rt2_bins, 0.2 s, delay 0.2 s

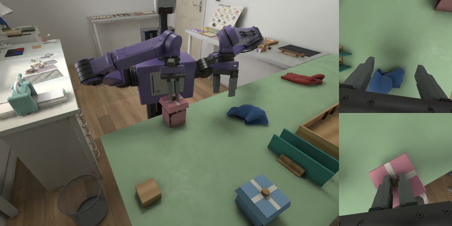R 399 -40 135, 40 -4 -92, -10 -100 0, 17. L 437 167 144, 34 -7 -94, -92 -22 -31, 80. Base. Camera 984 -209 519, -76 20 -61, 25 97 -1

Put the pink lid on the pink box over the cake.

0 127 128 120 128 128 128 214 128 128 128 128 128 128 37 128 128 128
